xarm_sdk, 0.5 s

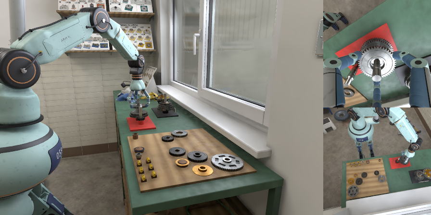R 428 438 108, 0 0 -100, 86 52 0, 81, tips 0 -48 146, 41 24 146, -43 24 146. Base. Camera 257 -753 403, 25 93 -26, 97 -26 -2
arm.set_servo_cartesian([427.8, 438.3, 108.0, -179.9, -0.1, 121.2])
arm.set_gripper_position(483)
arm.move_thumb(0.0, -48.1, 146.1)
arm.move_index(40.8, 24.4, 146.2)
arm.move_middle(-43.3, 24.2, 146.2)
base.move(0.0, 0.0, 0.0)

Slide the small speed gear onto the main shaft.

arm.set_servo_cartesian([427.6, 437.8, 81.1, -180.0, -0.1, 121.1])
arm.set_gripper_position(395)
arm.move_thumb(0.0, -14.3, 136.5)
arm.move_index(-2.6, 0.9, 127.1)
arm.move_middle(1.0, -0.5, 127.4)
base.move(-0.1, 0.2, 0.0)
